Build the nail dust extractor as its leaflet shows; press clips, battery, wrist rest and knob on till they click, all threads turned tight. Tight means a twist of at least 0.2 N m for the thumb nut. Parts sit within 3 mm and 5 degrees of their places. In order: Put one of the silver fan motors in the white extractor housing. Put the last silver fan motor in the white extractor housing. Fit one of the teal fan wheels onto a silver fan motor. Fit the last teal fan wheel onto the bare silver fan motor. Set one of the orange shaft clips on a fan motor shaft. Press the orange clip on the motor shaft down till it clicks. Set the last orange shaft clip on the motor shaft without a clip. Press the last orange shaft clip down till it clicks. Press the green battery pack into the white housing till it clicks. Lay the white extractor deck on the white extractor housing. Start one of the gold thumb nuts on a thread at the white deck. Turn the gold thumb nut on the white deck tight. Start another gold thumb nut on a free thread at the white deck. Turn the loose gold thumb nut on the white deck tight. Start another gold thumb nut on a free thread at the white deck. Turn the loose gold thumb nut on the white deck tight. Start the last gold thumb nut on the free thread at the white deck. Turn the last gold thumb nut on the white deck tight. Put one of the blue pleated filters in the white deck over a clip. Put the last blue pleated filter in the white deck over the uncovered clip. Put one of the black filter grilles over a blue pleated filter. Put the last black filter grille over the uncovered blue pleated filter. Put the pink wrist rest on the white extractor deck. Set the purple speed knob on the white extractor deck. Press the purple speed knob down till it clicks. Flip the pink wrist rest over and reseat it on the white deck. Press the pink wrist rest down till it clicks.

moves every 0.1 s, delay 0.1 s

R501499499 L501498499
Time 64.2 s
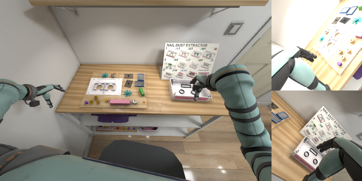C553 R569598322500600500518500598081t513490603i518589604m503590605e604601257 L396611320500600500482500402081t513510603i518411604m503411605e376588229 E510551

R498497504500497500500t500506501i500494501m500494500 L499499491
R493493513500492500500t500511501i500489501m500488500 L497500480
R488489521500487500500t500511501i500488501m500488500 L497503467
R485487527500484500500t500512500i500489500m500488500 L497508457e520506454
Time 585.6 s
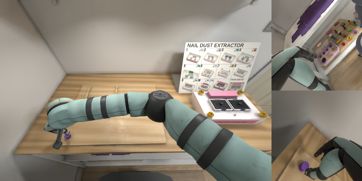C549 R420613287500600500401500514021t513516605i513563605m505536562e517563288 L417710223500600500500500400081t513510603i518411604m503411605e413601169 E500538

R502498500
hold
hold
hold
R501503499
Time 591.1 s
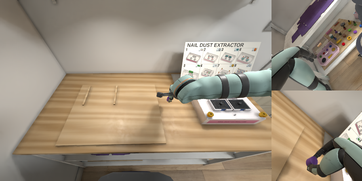C549 R545604326500600500530500596008t513525604i513554605m505537553e607538283 L416710222500600500500500400081t513510603i518411604m503411605e412600169 E500538

R548495487499519499500e520490475
R547495486500519499500
R547495486500519499500
R547495486499519500500
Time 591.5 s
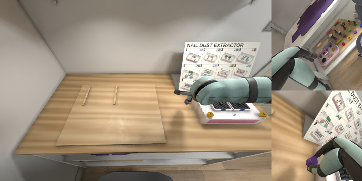C549 R566602321500600500556500583008t513525604i513554605m505537553e617533271 L416710223500600500500500400081t513510603i518411604m503411605e412601169 E500538

R547495487499520500500
R547494487500519499500
R547494486500519499500
R547495486500519499500
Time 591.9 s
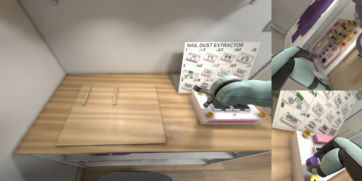C549 R587601315500600500577501563008t513525604i513554605m505537553e624531257 L416710223500600500500500400081t513510603i518411604m503411605e412601169 E500538

R547496486500519499500
R545497486500518499500
R541500488500517499500
R533504490500513499500
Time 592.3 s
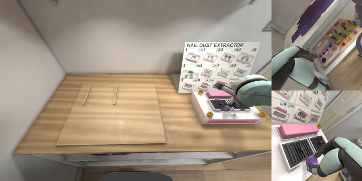C549 R608600309500600500592500539008t513525604i513554605m505537553e628529244 L416710223500600500500500400081t513510603i518411604m503411605e412601169 E500538

R521508493500507500500
R511507496500503500500
R504502498
hold
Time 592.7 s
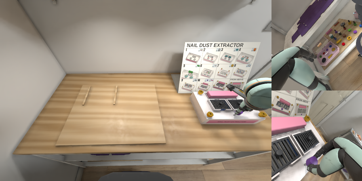C549 R618603306500600500596500527008t513525604i513554605m505537553e629529240 L416710223500600500500500400081t513510603i518411604m503411605e412601169 E500538

hold
hold
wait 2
R498498499
hold
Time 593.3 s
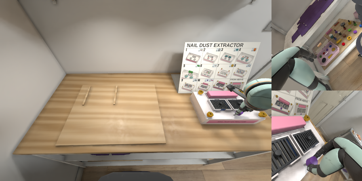C549 R618603306500600500596500526008t513525604i513554605m505537553e629529240 L416710223500600500500500400081t513510603i518411604m503411605e412601169 E500538

hold
hold
R499500500
R499502500
R499503500
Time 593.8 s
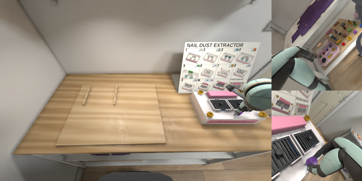C549 R618604306500600500596500527008t513525604i513554605m505537553e629529241 L416710223500600500500500400081t513510603i518411604m503411605e412601169 E500538

R499503499
R499502499
R499502499
R499502499
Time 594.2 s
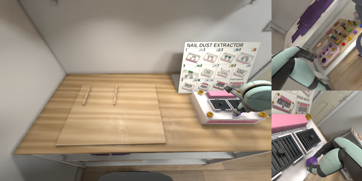C549 R618606306500600500596500527008t513525604i513554605m505537553e629530242 L416710223500600500500500400081t513510603i518411604m503411605e412601169 E500538

R499501499
R500501499
R500502499
R499502499
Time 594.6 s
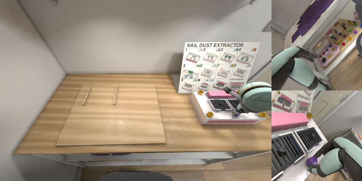C549 R618607306500600500596500527008t513525604i513554605m505537553e629530242 L416710223500600500500500400081t513510603i518411604m503411605e412601169 E500538

hold
hold
Rt502512497i501488497m500500499
Rt501505499i501495499
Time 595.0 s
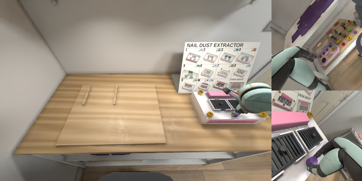C549 R618608306500600500596500527008t513525604i513554605m505537553e629531243 L416710223500600500500500400081t513510603i518411604m503411605e412601169 E500538

Rt500499500i501500500m500500501
Ri501501500m500500501
Rt500498500i500501500
Rt500498500i500502500
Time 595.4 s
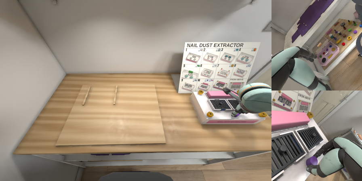C549 R618608306500600500596500527011t513523605i513557606m505537554e629530243 L416710223500600500500500400081t513510603i518411604m503411605e412601169 E500538

Rt500496500i500504500
Rt500494500i500506500m500499504
Ri500504500m500500505
Rm500500505
Rm500500505
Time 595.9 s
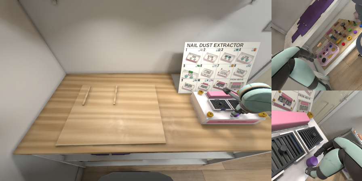C549 R618608306500600500596500527019t513518605i513562606m505537558e629531243 L416710223500600500500500400081t513510603i518411604m503411605e412601169 E500538

hold
R500497499m500500503
R500494499i499500500
R499492499
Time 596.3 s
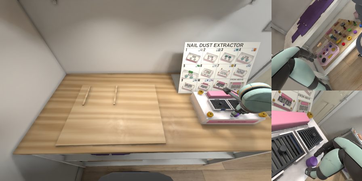C549 R618607306500600500596500527019t513517605i513562606m505537562e629530242 L416710223500600500500500400081t513510603i518411604m503411605e412601169 E500538

R497490499
R494488498
R490491497
R486495496
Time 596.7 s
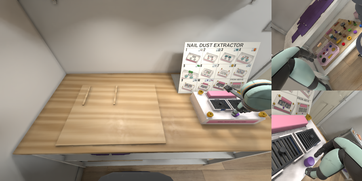C549 R616604306500600500596500527020t513517605i512562606m506537562e629530241 L416710223500600500500500400081t513510603i518411604m503411605e412601169 E500538

R488499496
R495502498
R499504499
R500504499
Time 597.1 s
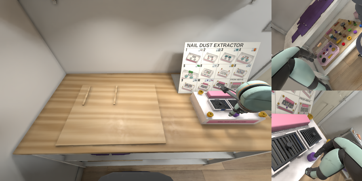C549 R613604305500600500596500527020t513517605i512562605m506537562e629530243 L416710223500600500500500400081t513510603i518411604m503411605e412601169 E500538

R499506499
R499508499
R500509499i501499500
R500511499
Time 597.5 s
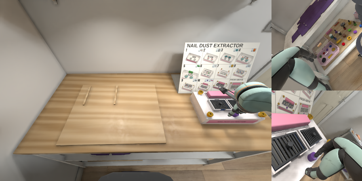C548 R613605306502600501596498527020t513517605i512563605m506537562e629530244 L416711223500600500500500400081t513510603i518411604m503411605e413601170 E500538

R501513499i501498500
R501515499
R500516499
hold
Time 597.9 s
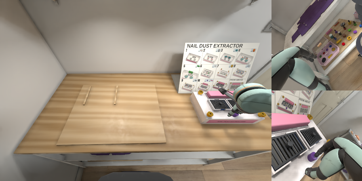C548 R614605306503600502596496527020t513517605i512563604m506537562e630531245 L417711223500600500500500400081t513510603i518411604m503411605e413601170 E500538

Ri501497502
Ri501496502
hold
R501509499
R501501499i502496501
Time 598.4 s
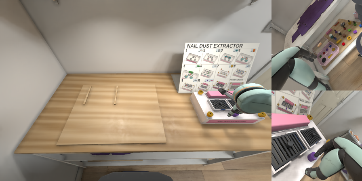C548 R614605306504600502596496527020t513517605i512563605m506537562e630531246 L417711223500600500500500400081t513510603i518411604m503411605e413601170 E500538

R501495500i501495501
R500490500
R499485499i500498500
R499482498i499502499
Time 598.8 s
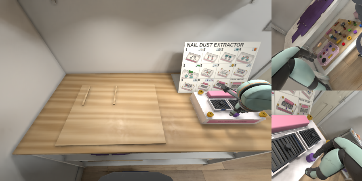C549 R612602305500600500596500527018t513517605i514559606m506537562e629530242 L416710222500600500500500400081t513510603i518411604m503411605e412600168 E500538

R499486499
hold
hold
Ri500501500
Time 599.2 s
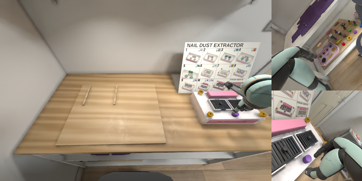C549 R613598305500600500596500527019t513517605i513561605m506537562e629528241 L416710223500600500500500400081t513510603i518411604m503411605e412601169 E500538

R500499499
hold
hold
R500499498
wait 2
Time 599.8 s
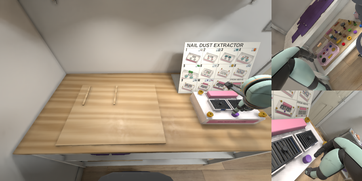C549 R613598305500600500596500527019t513517605i513562605m506537562e629528241 L416710223500600500500500400081t513510603i518411604m503411605e412601169 E500538

hold
Rt500498500i500502500m500500501
Rt500492501i501510501m499501513
Rt500482501i503520501m498512531
Rt500476499i504523499m498538540
Rt500480497i504517497m499550529
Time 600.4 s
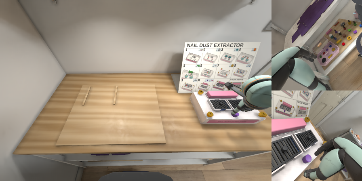C549 R613599305500600500596500527032t513510606i514572607m505537576e629528241 L416710223500600500500500400081t513510603i518411604m503411605e412601169 E500538

hold
Rt500495499m500523501
hold
Rt500499500
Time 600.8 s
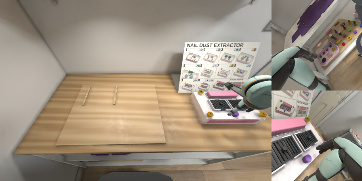C549 R613599305500600500596500527081t513490603i517586605m503586606e629528241 L416710223500600500500500400081t513510603i518411604m503411605e412601169 E500538

Rm500501500
R500498500500499499500t500507501i500499500m500497500
R500498504500495497500t500512501i500494500m500491500
R500498509500490496500t500515501i500491500m500488500
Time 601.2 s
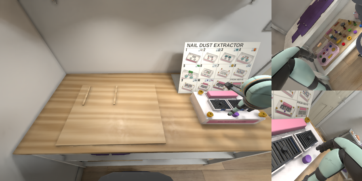C549 R613598305501600500596499528080t513493604i517583606m503588605e629528241 L416710223500600500500500400081t513510603i518411604m503411605e412601169 E500538

R500499510499487495500t500512500m500488500
R500499510499486495500t500512500i500492499m500488500
R500498510500487495500t500506500i500491500m500488500
R501498510499487495500t500504500i501500500m500499500
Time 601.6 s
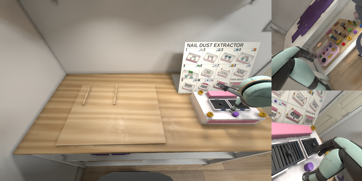C549 R613599310509600499588493546052t513509605i517573606m503573605e629529242 L416710223500600500500500400081t513510603i518411604m503411605e412601169 E500538

R501498510499487495500t500508500i500498500m500499500e498499504
R500498510499487495500t500502500i500497500m500497500e498498504
R500498510499487495500i500497500
R500499510498487495500i500496500
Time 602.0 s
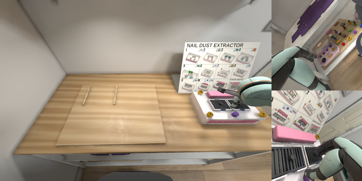C549 R614598315517599499577487563043t513514605i518569606m503569605e629529243 L416710223500600500500500400081t513510603i518411604m503411605e412601169 E500538

R500499510498487494500t500504499m500499499
R501498510498487494500t500499500m500499500
R501498510497488495500t500499500
R500498510497488495500
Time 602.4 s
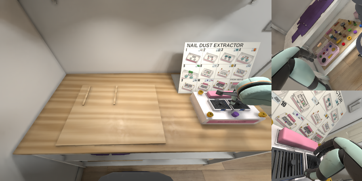C549 R615599320525597500562484577040t513514604i518566606m503566605e628530245 L416710223500600500500500400081t513510603i518411604m503411605e412601169 E500538

R500498510497487495500
R500499510497487495500
R500499510496488495500
R500498510496488495500
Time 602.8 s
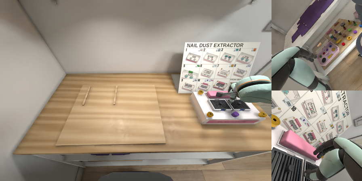C549 R615599325532595500545485588041t513513604i518566606m503566605e628530246 L416710223500600500500500400081t513510603i518411604m503411605e412601169 E500538

R501498510496488495500
R501498510496487495500
R500498510496488495500
R500498510495488495500
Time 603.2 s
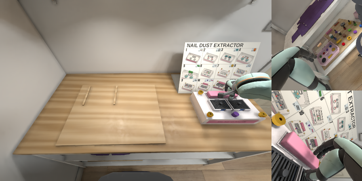C549 R616599329540592500526489596041t513513604i518566606m503566605e628531248 L416710223500600500500500400081t513510603i518411604m503411605e412601169 E500538

R501498510495488495500
R501498510495488495500
R500499510494489494500
R500498509495489495500
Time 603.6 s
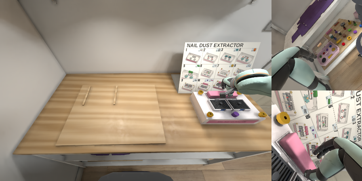C549 R617599334547588500508496600041t513513604i518566606m503566605e627531250 L416710223500600500500500400081t513510603i518411604m503411605e412601169 E500538

R500498505497493497500
hold
hold
R500503499
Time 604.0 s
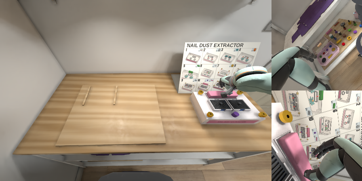C549 R617599337550586500499500600041t513513604i518566606m503566605e627532252 L416710223500600500500500400081t513510603i518411604m503411605e412601169 E500538

R500507499
R500510499
R500511499
R500510499500499500500
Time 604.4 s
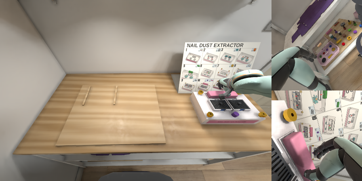C549 R617603337550586500499500600041t513513604i518566606m503566605e627533253 L416710223500600500500500400081t513510603i518411604m503411605e412601169 E500538

R499508499
R499506499
R499504499
hold
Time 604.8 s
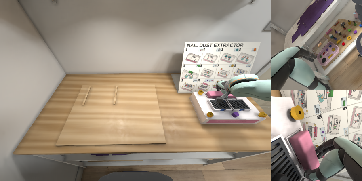C549 R617607337550586501499500600041t513513604i518566606m503566605e626534254 L416710223500600500500500400081t513510603i518411604m503411605e412601169 E500538

hold
R500498499
hold
Rt500503500i500496500m500497500
Rt500505500i500494500m500495500
Ri500494500m500495500
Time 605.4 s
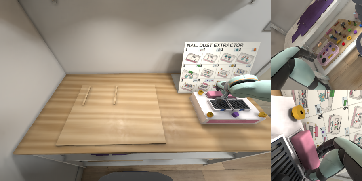C549 R617607337550586501499500600038t513514604i518564606m503565605e626535254 L416710223500600500500500400081t513510603i518411604m503411605e412601169 E500538

Rt500504500i500494500m500495500
Rt500499500i500498500m500497500
Rt501512498i500491498m500497499
Rt502525493i500485495m500494497
Rt503534488i499479492m500490496
hold
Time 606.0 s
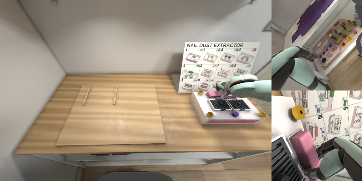C549 R617607337550586501499500600031t513516604i518559606m503560605e626535254 L416710223500600500500500400081t513510603i518411604m503411605e412601169 E500538

Ri499478493m500489497
hold
hold
hold
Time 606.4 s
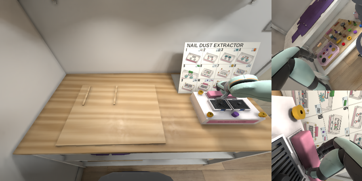C549 R617607337550586501499500600030t512517604i517560605m503560605e626535254 L416710223500600500500500400081t513510603i518411604m503411605e412601169 E500538

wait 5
R499497500
R499495500
R499494499
R499494499
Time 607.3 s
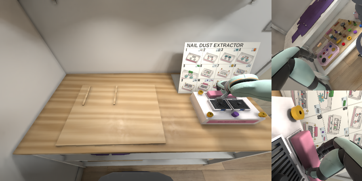C549 R617606337550586501499500600030t512517604i517560605m503560605e626535254 L416710223500600500500500400081t513510603i518411604m503411605e412601169 E500538

R499495499
hold
hold
hold
R499488499e499492498
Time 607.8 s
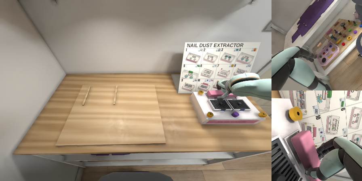C549 R617605337550586501499500600030t512517604i517560605m503560605e626534254 L416710223500600500500500400081t513510603i518411604m503411605e412601169 E500538

R499477499500500501500
R500466499501501507500
R498459499502501512500
R488461498502501515500
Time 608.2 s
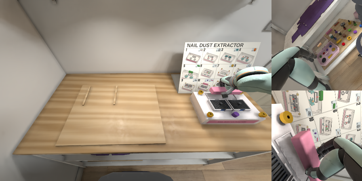C549 R617597337546589501499499600030t512517604i517560605m503560605e627530250 L416710223500600500500500400081t513510603i518411604m503411605e412601169 E500538

R476469498502502517500
R466481498502502517500
R460492497502502517500
R459499496502501518500
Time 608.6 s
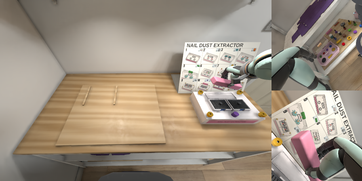C549 R607585336524597503502496600030t512517604i517560605m503560605e627527246 L416710223500600500500500400081t513510603i518411604m503411605e412601169 E500538

R459502496502501518500
R460503496502501517500
R460504496501501517500
R459505496501501518500
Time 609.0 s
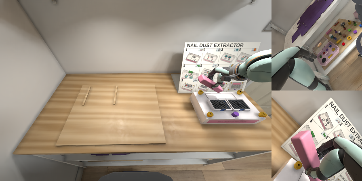C549 R588586335498600506505494600030t512517604i517560605m503560605e627528248 L416710223500600500500500400081t513510603i518411604m503411605e412601169 E500538

R459505496501501518500
R460505496502501518500e496502511
R460505496502501517500e496505513
R459504496501501517500e496507514
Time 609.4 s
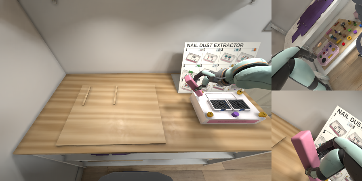C549 R569589334471595508509494599030t512517604i517560605m503560605e626529252 L416710223500600500500500400081t513510603i518411604m503411605e412601169 E500538

R459505496501501518500e496510515
R459506496501501518500e496517517
R460506496501501518500e496520516 Le500500501
R460506494501500518500
